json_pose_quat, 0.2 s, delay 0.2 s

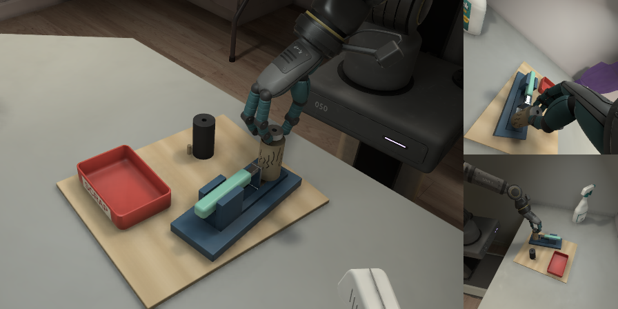R 476 44 869, -2 1 -100, 91 -42 -2, 16, tips 14 25 104, 20 53 105, 4 53 105. Camera 918 315 1259, -61 -46 -65, -65 76 6
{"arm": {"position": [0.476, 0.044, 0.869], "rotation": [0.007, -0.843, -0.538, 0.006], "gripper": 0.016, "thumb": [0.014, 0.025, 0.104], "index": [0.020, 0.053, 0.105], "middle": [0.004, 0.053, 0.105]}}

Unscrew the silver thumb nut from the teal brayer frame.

{"arm": {"position": [0.477, 0.042, 0.870], "rotation": [0.004, -0.614, -0.789, 0.003], "gripper": 0.001, "thumb": [0.014, 0.040, 0.099], "index": [0.019, 0.045, 0.102], "middle": [0.005, 0.045, 0.102]}}
